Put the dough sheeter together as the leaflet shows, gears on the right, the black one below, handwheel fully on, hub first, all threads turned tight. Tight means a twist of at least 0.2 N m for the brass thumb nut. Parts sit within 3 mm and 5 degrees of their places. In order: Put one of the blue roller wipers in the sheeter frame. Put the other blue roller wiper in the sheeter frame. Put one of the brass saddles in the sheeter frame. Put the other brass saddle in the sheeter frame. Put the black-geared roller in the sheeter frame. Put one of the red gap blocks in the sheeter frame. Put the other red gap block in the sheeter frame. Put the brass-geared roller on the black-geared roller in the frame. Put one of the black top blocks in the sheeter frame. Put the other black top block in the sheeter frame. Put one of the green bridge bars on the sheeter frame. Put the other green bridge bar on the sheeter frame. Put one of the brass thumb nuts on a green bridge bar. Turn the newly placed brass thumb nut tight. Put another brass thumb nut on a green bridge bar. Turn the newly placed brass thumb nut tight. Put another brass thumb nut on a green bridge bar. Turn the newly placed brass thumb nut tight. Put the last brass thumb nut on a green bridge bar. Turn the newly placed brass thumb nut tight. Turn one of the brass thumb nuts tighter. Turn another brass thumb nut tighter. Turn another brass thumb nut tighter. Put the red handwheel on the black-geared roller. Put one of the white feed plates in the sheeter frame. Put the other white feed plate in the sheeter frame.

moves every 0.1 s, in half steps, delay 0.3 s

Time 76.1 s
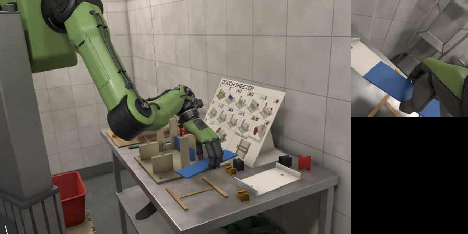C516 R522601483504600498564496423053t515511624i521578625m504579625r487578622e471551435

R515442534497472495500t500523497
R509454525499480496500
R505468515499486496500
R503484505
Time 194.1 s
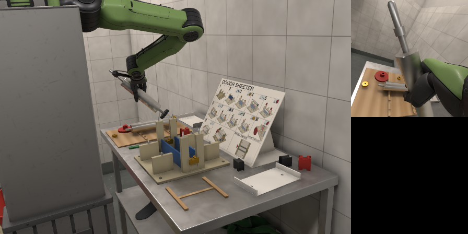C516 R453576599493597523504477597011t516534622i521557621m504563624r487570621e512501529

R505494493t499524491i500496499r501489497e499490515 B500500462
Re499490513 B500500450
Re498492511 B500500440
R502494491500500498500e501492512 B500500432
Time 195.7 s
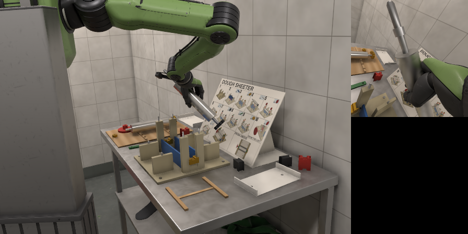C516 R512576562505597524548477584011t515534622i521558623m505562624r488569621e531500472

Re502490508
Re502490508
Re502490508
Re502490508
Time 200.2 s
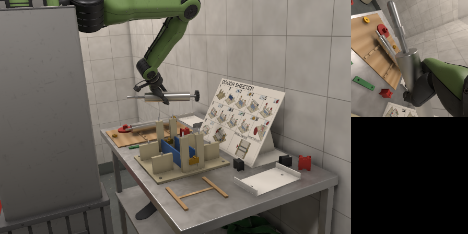C516 R479581598552583520465499594012t516534622i521558623m505562624r488569621e504483546

B500500518
R504496491
hold
R503496493t496522492i500497499m499492496
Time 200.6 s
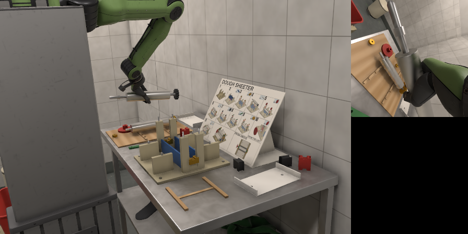C516 R461581606549583526454499589012t516534622i521558623m505562624r488569621e495484555

hold
hold
hold
hold
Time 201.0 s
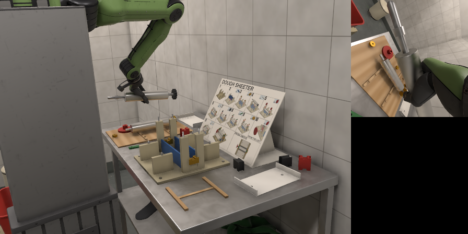C516 R462581606549583527453499588012t516534622i521558623m504562624r488569621e496485554

hold
R508496517500498500500
R515498540500494502500
R521498551500492502500
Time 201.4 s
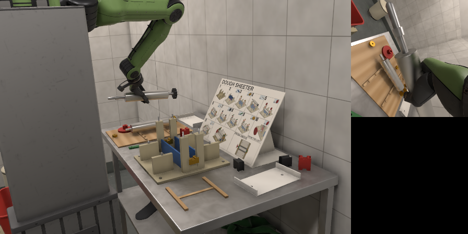C516 R462581606549583527453499588012t515534622i521558623m503562624r488569621e496485554

R523496550498494502500
R519492541498494502500e481482518
R512490526e493494508
R504492509502498500500e497500503
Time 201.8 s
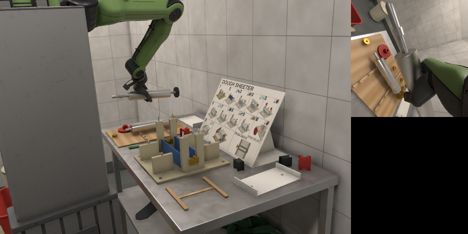C516 R465582615547584529450499587012t515534622i521558623m503562624r488569621e496484554

Re495500505
hold
hold
hold
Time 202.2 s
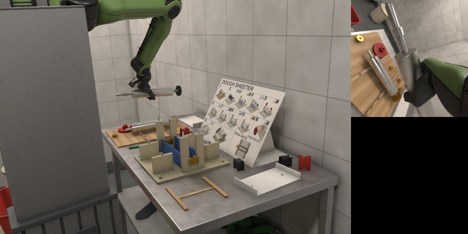C516 R467581621545584529447499585012t515534622i521558623m503562624r488569621e494482556

hold
R501496494
R500496492
hold
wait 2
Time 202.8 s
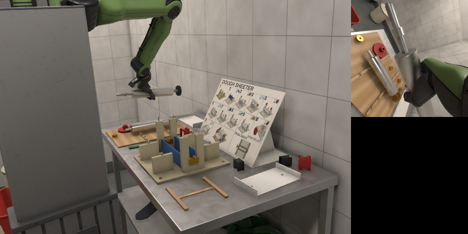C516 R467581621545584529448499585012t515534622i521558623m503562624r488569621e494482556

R499496494e497500503
R499504494e500512500
R499516494e498522502
R499530496e492526510
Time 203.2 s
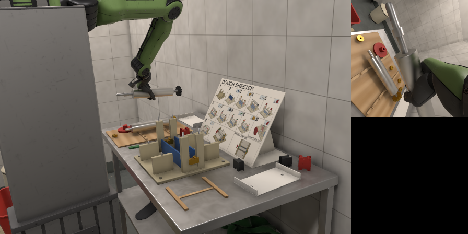C516 R468581621545584529448499585012t515534622i521558623m503562624r488569621e495482555

R499542496e485528515
R497550497e482528520
R497548497e485532515
R497544497e490536510
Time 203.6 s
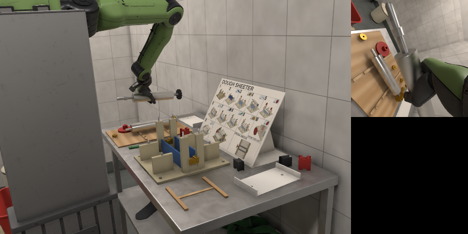C516 R468587620545584529448499585012t515534622i521558623m503562624r488569621e495487555

R499540496e497540503
R499542496e497540503
R497542497t499522492i500498500m501492496r500489496e495540505
R497542497e495540505
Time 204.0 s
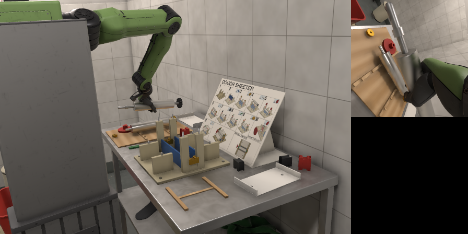C516 R468599621546584528448500585012t515534622i521558623m503562624r488569621e493498557

R497542497e497540503
R499544496i500496499e493538506
R499540496e498542502
R497530497e510550490
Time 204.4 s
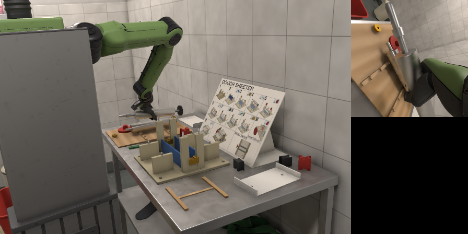C516 R468608621546584528448500585012t515534622i521559623m504562623r487569621e493506557

R497516495e509534492
Re497508503
hold
hold
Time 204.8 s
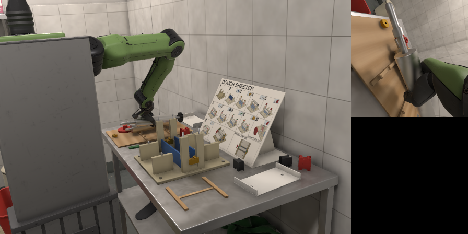C516 R468617621545584530447498585012t515534622i521559623m504562623r487569621e495518555

hold
hold
R500492500502500498500
R498488502503500495500
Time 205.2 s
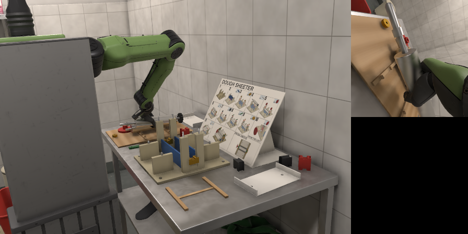C516 R467616620545584530447498585012t515534622i521559623m504562623r487569620e495518555

R498490502
hold
hold
hold
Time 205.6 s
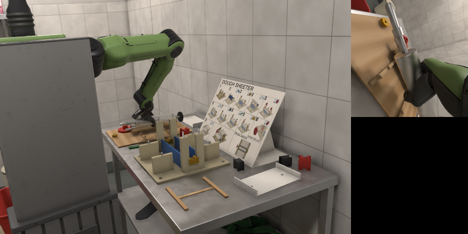C516 R467615622547583530448499585012t515534622i521559623m504562623r487569620e493516556

hold
Re495500505
R497506495e500512500
R499522494e498528500
R499534496e493532508
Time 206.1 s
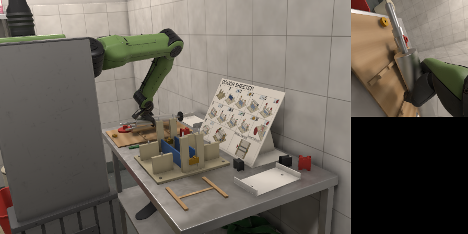C516 R468615622547583530447499585012t515534622i521559623m504562623r487569620e493516557

R500536498e493534508
R497530497e497532503
R499514496e493516508
Re491500508
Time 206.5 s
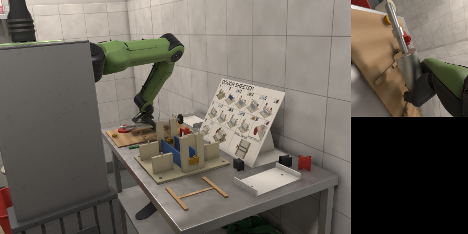C516 R468621621547583530447498585012t515534622i521559623m504562623r487569620e494524556

hold
R499494494
hold
R499500496t499519493i500497499m501493497r501491497
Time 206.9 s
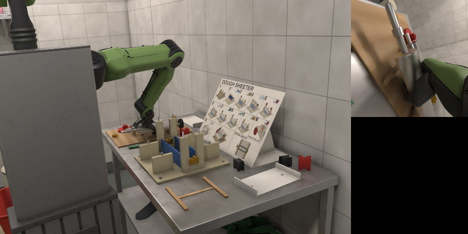C516 R468625622547583530448498585012t515534622i521559623m504562623r487569620e493526556

Rt499508498i500499500m500497499r501496499
Rt500499500i500501500m500501500r500501500
Rt499498500i500503501m499502500r500502500
Rt499498500i500504501m500503500r499503500
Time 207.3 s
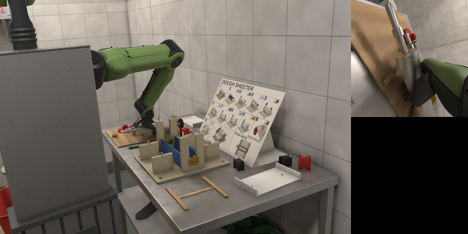C516 R468625622547583530448498585012t515534622i521559623m504562623r487569621e493527557

Rt499498500i500505501m500503500r500503500
Rt498490501i500515502m500510500r500510500
Rt498484500i500521501m500514499r500511501
Rt497485500i500522501m500514500r500506501
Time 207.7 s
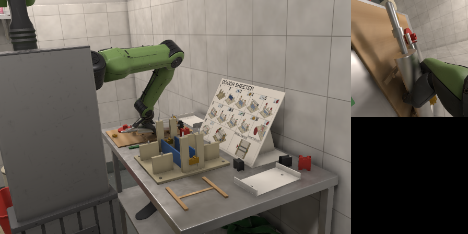C516 R468625621547583531448498585021t516528623i521561624m504567625r487572621e493526557

Rt499492500i500508500m500506501r501500500
Rt500499500i500499500m500500501
hold
hold
